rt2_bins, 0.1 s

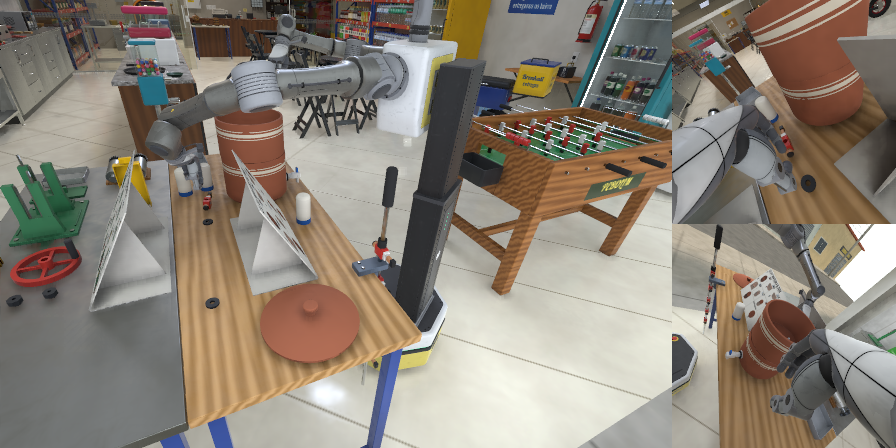R 645 18 1189, 0 0 -100, -27 96 0, 36, tips 14 25 134, 25 77 136, 6 77 136, -11 43 71. L 528 588 949, -13 -12 -98, -70 71 1, 5, tips 17 -36 123, 18 -67 124, 7 -47 80, -11 -43 71. Base. Camera -402 1214 1481, 44 -72 -54, -84 -54 4

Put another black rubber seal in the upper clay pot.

0 128 128 128 128 128 128 166 128 128 128 128 128 128 128 128 128 128 128 128 128 128 118 129 129 126 206 128 131 128 128 126 128 128 128 128 128 128 128 128 128 128
